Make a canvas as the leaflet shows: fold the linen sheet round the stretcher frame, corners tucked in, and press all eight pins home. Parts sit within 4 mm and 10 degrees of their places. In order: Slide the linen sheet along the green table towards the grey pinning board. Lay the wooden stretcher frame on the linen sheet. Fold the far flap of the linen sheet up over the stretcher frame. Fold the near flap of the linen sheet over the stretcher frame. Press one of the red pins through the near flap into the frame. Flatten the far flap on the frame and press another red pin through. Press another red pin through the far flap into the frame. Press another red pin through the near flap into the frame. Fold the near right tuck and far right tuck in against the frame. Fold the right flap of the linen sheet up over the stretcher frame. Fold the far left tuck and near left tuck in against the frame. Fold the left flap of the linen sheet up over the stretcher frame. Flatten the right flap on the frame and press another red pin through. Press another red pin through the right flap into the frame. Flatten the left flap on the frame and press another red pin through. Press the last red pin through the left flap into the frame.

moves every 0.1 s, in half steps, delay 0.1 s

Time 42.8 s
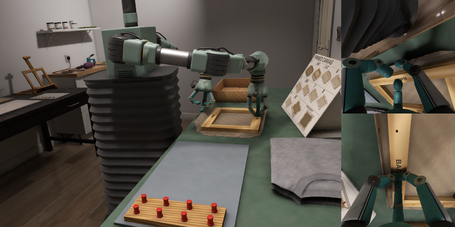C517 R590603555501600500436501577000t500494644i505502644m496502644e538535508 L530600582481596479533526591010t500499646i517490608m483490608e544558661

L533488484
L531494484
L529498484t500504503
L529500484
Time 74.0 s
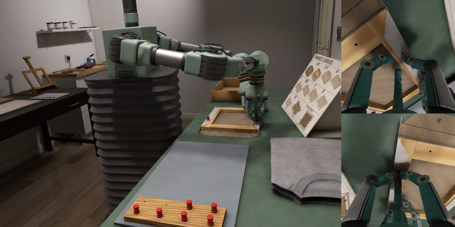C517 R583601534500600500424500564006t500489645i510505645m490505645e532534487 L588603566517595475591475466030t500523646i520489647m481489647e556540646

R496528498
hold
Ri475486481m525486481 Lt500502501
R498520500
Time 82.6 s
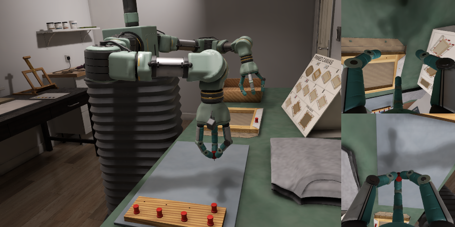C517 R525586430500600500423500564007t500490646i511506646m490505645e453519432 L597586596514596476595493530086t500552647i544475647m456475647e550531669

R574488641 L505496508493448513500
R572492641 L505496508491448513500
R570496641 L505496510491450513500
R570498641 L505496510491450513500
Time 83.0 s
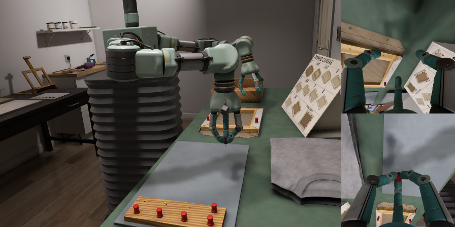C517 R538585454500600500423500564007t500490646i511506646m490505645e471520434 L598586597514596476581502558086t500552647i544475647m456475647e550534669

R570498643 L505496510493450513500
R568498644 L505496508493448513500
R568500644 L505496508493448513500
R568500644 L505498508493448513500
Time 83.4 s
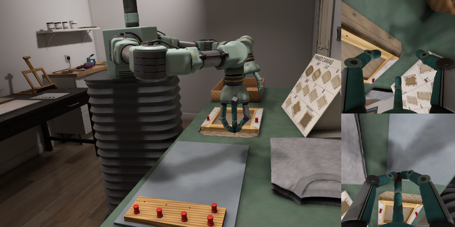C517 R548585473500600500423500564007t500490646i511506646m490505645e484521439 L599586598514596476565509575086t500552647i544475647m456475647e549535669

R568500644 L505496510493450513500
R568500644 L503496508493456511500
R568500644 L502496506495466508500
R566500644m512494493 L500498504496478504500
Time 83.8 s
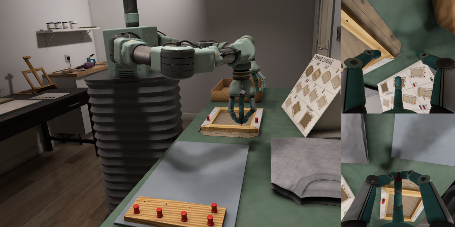C517 R559586494500600500423500564007t500490646i511506646m490505645e502523449 L600585599514596476543516589086t500552647i544475647m456475647e549536669

R568500642
R568500642
R568500642
R566500642
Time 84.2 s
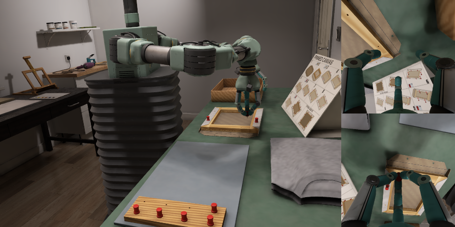C517 R570586516499600500423500564007t500490646i511506646m490506645e518525464 L600586599515596476536517592086t500552647i544475647m456475647e549537669

R566500642
R566500642
R568500642
R568500642
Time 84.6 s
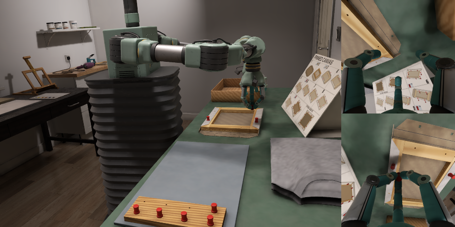C517 R581587538499600500423500564007t500490646i511506646m490506645e531525483 L600586599515596476536517592086t500552647i544475647m456475647e549537669

R566500640i486490491
R561512630t500512494i484489490m514492492
R554524616t500514493i482488488m516491490
R538544582t500516491i480487486m518490488
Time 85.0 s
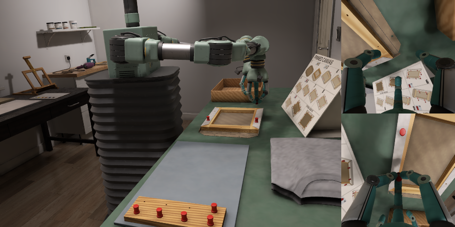C517 R592588561499600500423500564007t500490646i511506646m490506645e540525514 L600586600515596476536517592086t500552647i544475647m456475647e549537669

R521552547
R507544518
Rt500510494i487490491m512494493
hold
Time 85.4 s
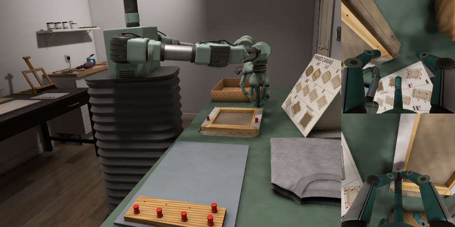C517 R595595568499600500423500564007t500490646i511506646m490506645e540529523 L600586600515596476536517592086t500552647i544475647m456475647e549537669

hold
Ri486491491
hold
hold
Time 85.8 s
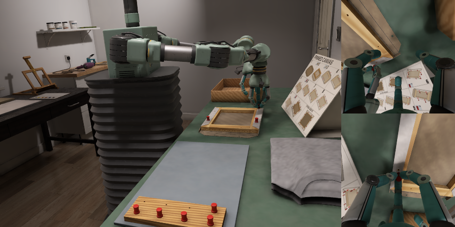C517 R595596568500600500423500564007t500490646i512506646m490506645e540530523 L600586600515596476536517592086t500552647i544475647m456475647e549537669

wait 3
R496496496 L496496496
R494498494 L496494494
R493498492
hold
hold
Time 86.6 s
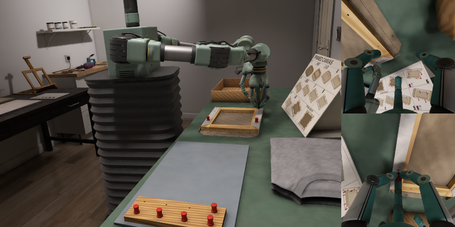C517 R595596567500600500423500564007t500490646i511506646m490506645e540530522 L600585599515596476536517592086t500552647i544475647m456475647e549537669

Rt501511495m511493493 L498498498
hold
hold
R498506498
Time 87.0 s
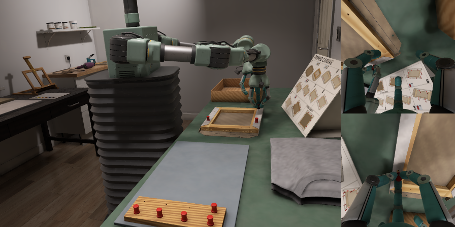C517 R595596567500600500423500564007t500490646i511506646m490505645e540530522 L600585599515596476536517592086t500552647i544475647m456475647e549537669

R498512498
R498516500
R498514500
R498510500
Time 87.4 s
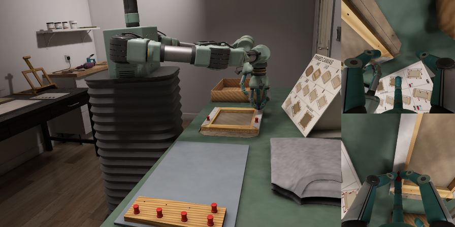C517 R595598567500600500423500564007t500490646i511506646m490505645e540531523 L600585599515596476536517592086t500552647i544475647m456475647e549537669

R498510498
R496510498
R496512498t501513493i484490490m513492492
Rt501514492i482489488m515491490
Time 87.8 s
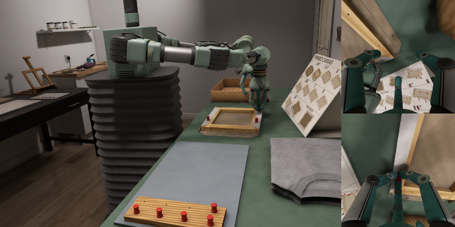C517 R596599567500600500423500564007t500490646i511506645m490505645e540532524 L600585599515596476536517592086t500552647i544475647m456475647e549537669

Rt501516491i481488487m517490489
Rt501516491
Rt501516491
Rt501516491
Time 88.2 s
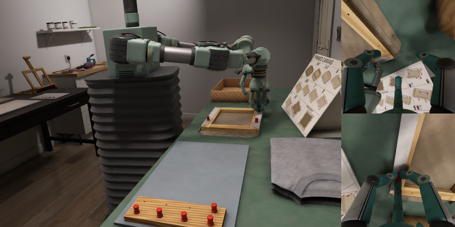C517 R596600567500600500424500564006t500490646i511506645m490505645e540532524 L600585599515596476536517592086t500552647i544475647m456475647e549537669

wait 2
R496510498t501520488i476485482m523488484
R494514498t501521487i475484480m524487482
R494520498t501521487i474484480
R494522498t501521487
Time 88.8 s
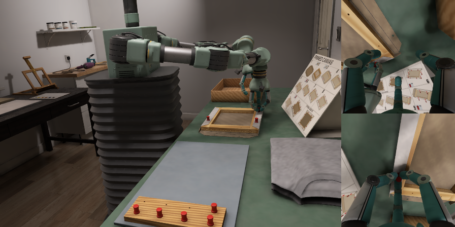C517 R596600567500600500424500564006t500491646i511506645m490505645e540532524 L600585599515596476536517592086t500552647i544475647m456475647e549537669

R494526498
R494528498
R494528498i474486481m524487481
hold
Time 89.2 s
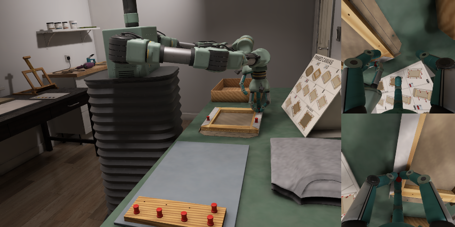C517 R596602567500600500423500564006t500491645i511506645m491505644e540533525 L600585599515596476536517592086t500552647i544475647m456475647e549537669

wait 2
R496510498t500511494i486492492m513493492
R496502498t500499500i499500500m501500500
R496498498t500498500i501500500m499500500
R494492498t500497500i502501500m498501500
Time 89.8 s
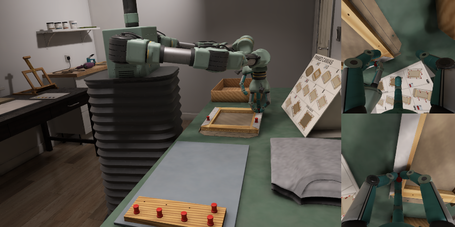C517 R596602567500600500423500564008t500490645i512507645m490506645e540533525 L600585599515596476536517592086t500552647i544475647m456475647e549537669

R494474498t500497500i502501500m497501500
R494450494t500492500i505503500m494503500
R486432477t500492501i505503501m494504501
R475426452i503502501
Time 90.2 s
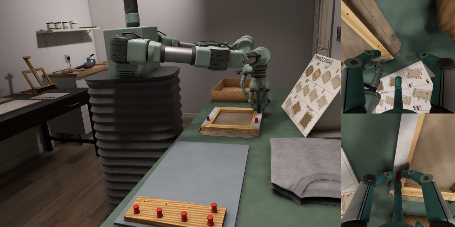C517 R595598567500600500423500564018t500484645i516509645m486508645e540532523 L600586599515596476536517592086t500552647i544475647m456475647e549537669

R460442417m498502502
R448462387e480490363
R438482366
R436490358t500499500
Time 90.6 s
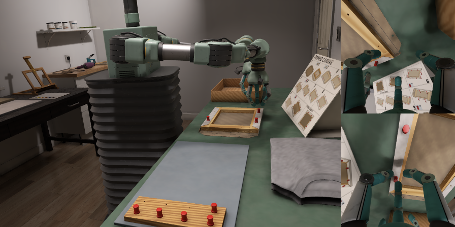C517 R590590555500600500423500564025t500480646i518510646m482510647e540526509 L600585599515596476536517592086t500552647i544475647m456475647e549537669

R434494354
R434494356
R434494356
R434494356
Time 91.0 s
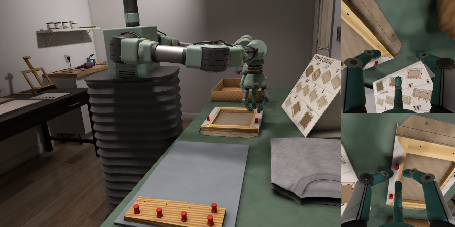C517 R581589533500600500423500564026t500479646i518510646m482510647e532527485 L600585599515596476536517592086t500552647i544475647m456475647e549537669

R434494356
R434494356
R434494356
R434494358
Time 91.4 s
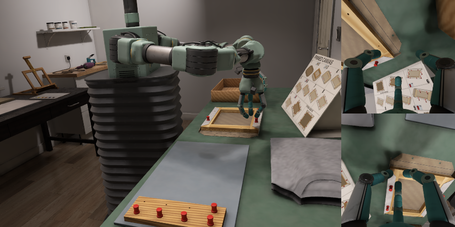C517 R571589511500600500423500564026t500479646i518510646m482510647e520526466 L600585599515596476536517592086t500552647i544475647m456475647e549537669

R436494358
R436494358
R436494358
R436494358
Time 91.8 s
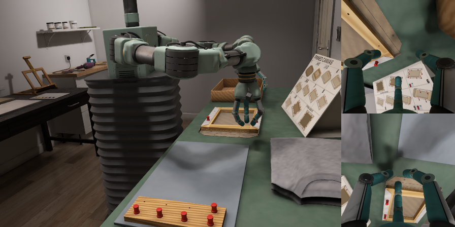C517 R561588489500600500423500564026t500479646i518510646m482510647e505524451 L600585599515596476536517592086t500552647i544475647m456475647e549537669

R434492358
R436492358
R436492358
R436494358
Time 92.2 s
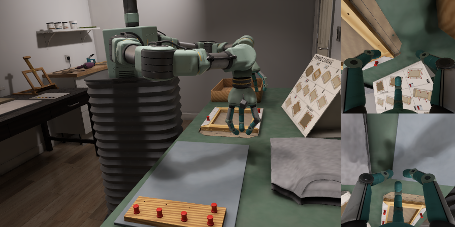C517 R552588467500600500423500564026t500479646i518510646m482510647e488522441 L600585599515596476536517592086t500552647i544475647m456475647e549537669

R436494358
R436494358
R436492358
R436492360
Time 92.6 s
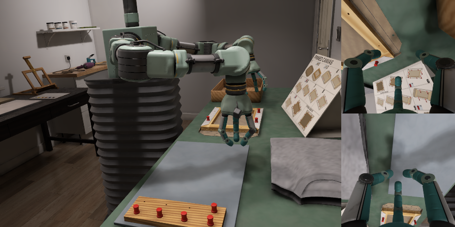C517 R542587445500600500423500564026t500479646i518510646m482510647e474520435 L600585599515596476536517592086t500552647i544475647m456475647e549537669

R434492360
R434492360
R434494360
R436492360
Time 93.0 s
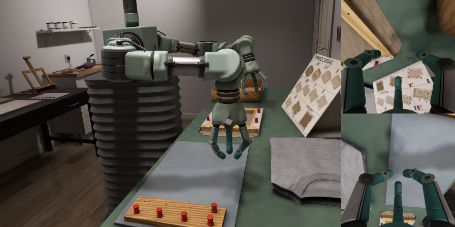C517 R533586423500600500423500564026t500479646i518510646m482510647e464519433 L600585598515596476536517592086t500552647i544475647m456475647e549537669

R436494358
R436496360
R441508370
R446524384
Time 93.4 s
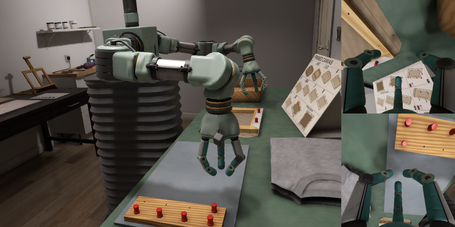C517 R523586401500600501424500564026t500479646i518510646m482510647e460519433 L600585598515596476536517592086t500552647i544475647m456475647e549537669

R460542419
R475552452
R489542481
hold
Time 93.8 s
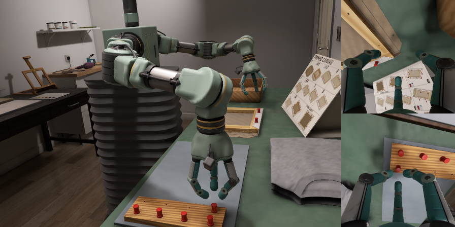C517 R517593388500600501423500564026t500479646i518510646m482510647e464521433 L600585598515596476536517592086t500552647i544475647m456475647e549537669

hold
hold
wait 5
R498496506
R499496508
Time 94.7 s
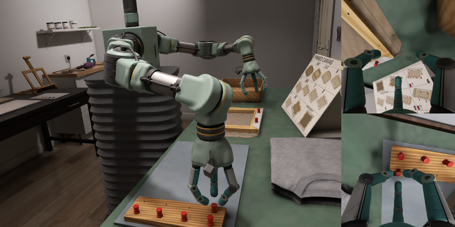C517 R517595387500600500423500564026t500479646i518510646m482510647e465523433 L600585599515596476536517592086t500552647i544475647m456475647e549537669

hold
hold
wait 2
R498510504
R498522504t500504500i497498500m504498500
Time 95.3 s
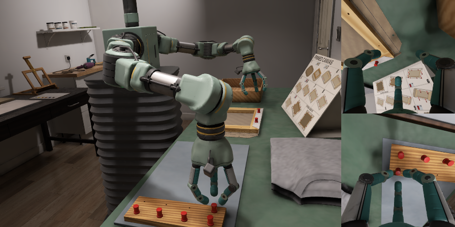C517 R517595388500600500423500564026t500479646i518510646m482510647e464522433 L600585599515596476536517592086t500552647i544475647m456475647e549537669

R498532504i496498500m505497500
R498530504t500504500m505497500
R498520504t500504500i496498500m505497499
R498510504t500504500i496498500m505497499
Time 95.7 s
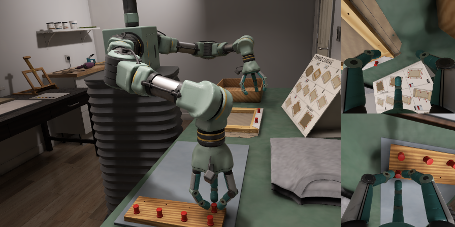C517 R517599388500600500423500564018t500483646i515509646m486508647e465524434 L600585599515596476536517592086t500552647i544475647m456475647e549537669

Rt500504500i496498500m504498500
Rt500504500i496498500
Rt500503499i496498498m504498498
Rt500509495i488493492m512493492
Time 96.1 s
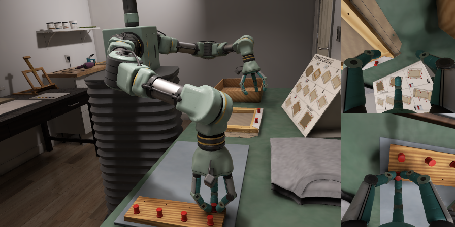C517 R517601388500600500423500564010t500487647i512507647m490506647e465525434 L600585599515596476536517592086t500552647i544475647m456475647e549537669

Rt500515491i481489486m519489486
Rt500516491i480488486m519489486
Rt500515491i481489487
hold
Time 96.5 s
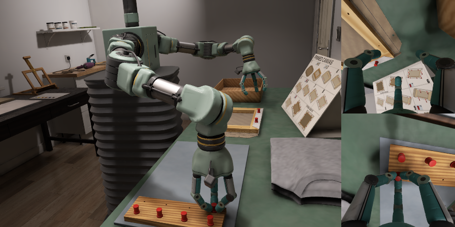C517 R518601388500600500423500564007t500488646i510506645m492505645e465525434 L600585598515596476536517592086t500552647i544475647m456475647e549537669

R498492502
R498476502
R498456506
R500434526
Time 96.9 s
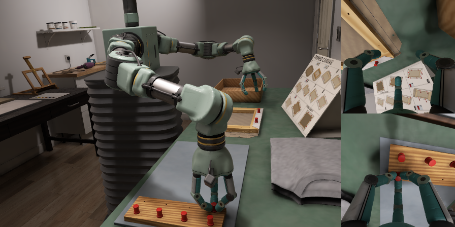C517 R518600388500600500423500564007t500488645i510507645m492505645e465524434 L600585598515596476536517592086t500552647i544475647m456475647e549537669

R504422554
R506432592
R511450626
R512468647i482488488
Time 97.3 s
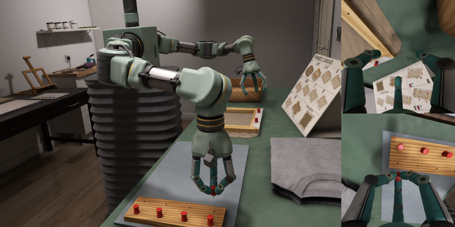C517 R518591394500600500423500564007t500488645i510507645m492505645e459520432 L600585598515596476536517592086t500552647i544475647m456475647e549537669

R515478657
R515482659
R515484661
R517486661
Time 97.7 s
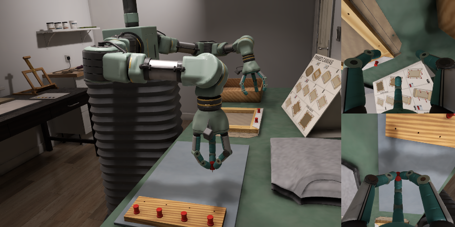C517 R521587416500600499423500564007t500488645i510506645m492505645e452519432 L600585599515596476536517592086t500552647i544475647m456475647e549537669

R517488661e524498498
R519492661e540498501
R519494661
R521498659
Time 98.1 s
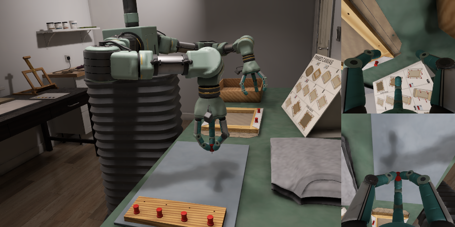C517 R524585441500600499423501564007t500488645i510506645m492505645e454518432 L600585599515596476536517592086t500552647i544475647m456475647e549537669

R521498659
R521500659
R521500659
R521500659
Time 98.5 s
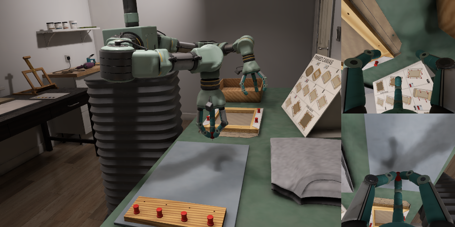C517 R527585465500600499423500564007t500488645i510506645m492505645e464520433 L600585599515596476536517592086t500552647i544475647m456475647e549537669

R519500659
R521498659
R519498659e637518561
R521500659
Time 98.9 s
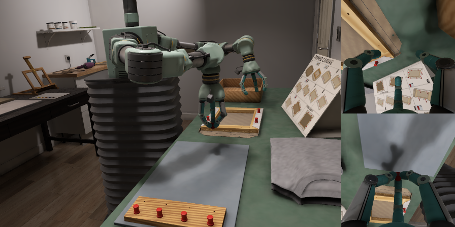C517 R531586489500600499423500564007t500488645i510506645m492505645e482523438 L600585599515596476536517592086t500552647i544475647m456475647e549537669

R521500659
R521500659
R521500659
R521500659
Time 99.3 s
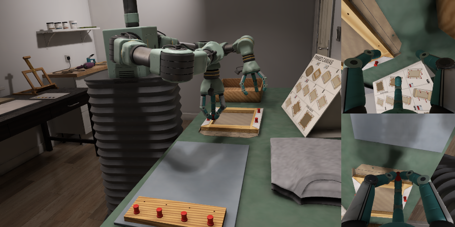C517 R534586513500600499423500564007t500488645i510506645m492505645e504526450 L600585599515596476536517592086t500552647i544475647m456475647e549537669

R521500659
R521500659
R519500657
R521500657
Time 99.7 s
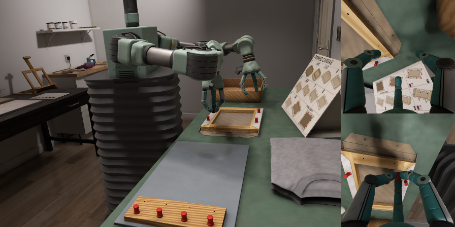C517 R538586537500600499423500564007t500488645i510506645m492505645e522529469 L600585599515596476536517592086t500552647i544475647m456475647e549537669

R519500657
R521498657
R521500655i483487488
R518510647
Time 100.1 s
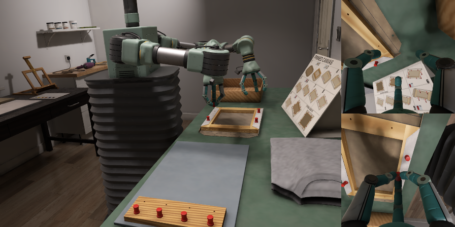C517 R542587565499600499423500564007t500488645i510506645m492505645e536531498 L600585599515596476536517592086t500552647i544475647m456475647e549537669

R517526631
R511544593
R506554554
R499544520
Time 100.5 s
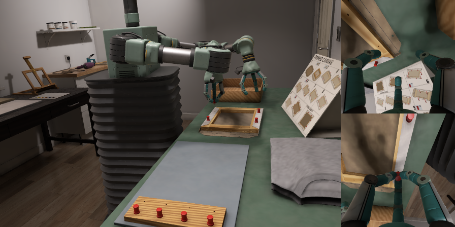C517 R545591584499600499423500564007t500488646i511506645m492505645e539535515 L600586599515596476536517592086t500552647i544475647m456475647e549537669

hold
hold
hold
hold
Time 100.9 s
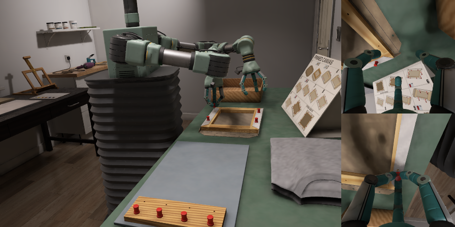C517 R545596586500600500423500564007t500488646i511506645m492505645e539537516 L600585599515596476536517592086t500552647i544475647m456475647e549537669

hold
hold
hold
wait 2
R498498494
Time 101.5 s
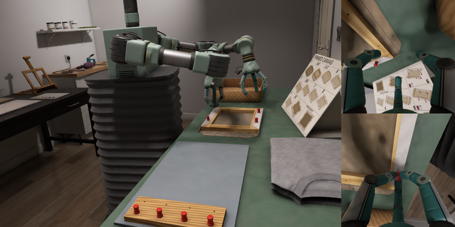C517 R545596586500600500423500564007t500488646i511506645m492505645e539537516 L600585599515596476536517592086t500552647i544475647m456475647e549537669

hold
hold
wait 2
R498506500
R498514500
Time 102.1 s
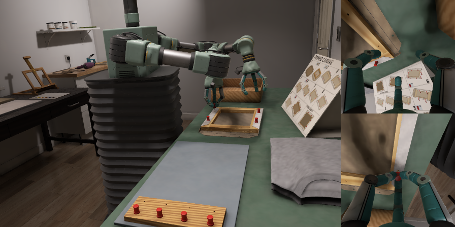C517 R545596585500600500423500564007t500488646i511506645m492505645e539537515 L600585599515596476536517592086t500552647i544475647m456475647e549537669

R498518500
R498516500
R498512500i482489488m517489488
R498510500
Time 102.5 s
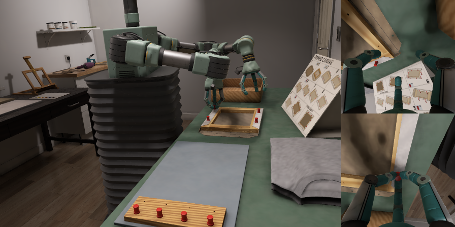C517 R545598585500600500423500564007t500488646i511506645m492505645e538539516 L600585599515596476536517592086t500552647i544475647m456475647e549537669

R498510498
R498512498
R498512496
hold
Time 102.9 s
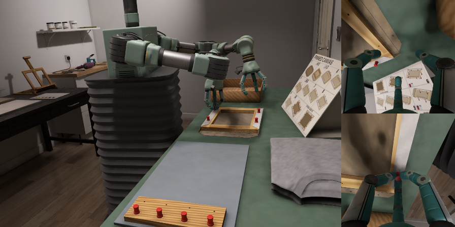C517 R545599586500600500423500564006t500488645i510506645m492505645e538540516 L600585599515596476536517592086t500552647i544475647m456475647e549537669

hold
hold
R498510496t500518490i479486485m520487485
R498514496t500520488i476485482m523486482
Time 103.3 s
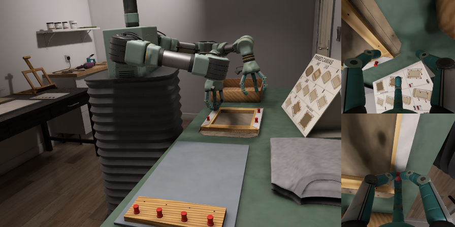C517 R545600586500600500423500564006t500488645i510506645m492504645e538540516 L600585599515596476536517592086t500552647i544475647m456475647e549537669

R498520496t500521487
R498524496
R498526496i476484482m523486482
R498530496t500520488i475485481m524486481
